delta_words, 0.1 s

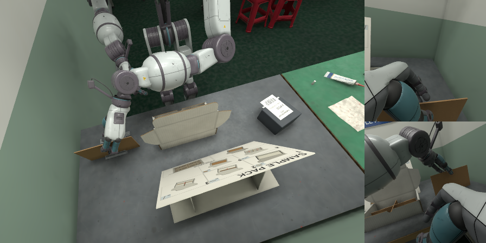R -232 614 549, 72 63 -30, -23 -18 -96, 15, tips 22 34 154, 23 82 155, 9 55 92. L -343 565 241, -60 77 -21, -33 0 94, 22, tips 21 -37 153, 30 -79 155, 6 -79 154. Base. Camera 1489, -7 86 50, 100 8 0

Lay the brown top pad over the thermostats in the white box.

R right 0t500500500i500500500m500500499 L right 0 close 9t500496500i500506500m500505500 B500500500
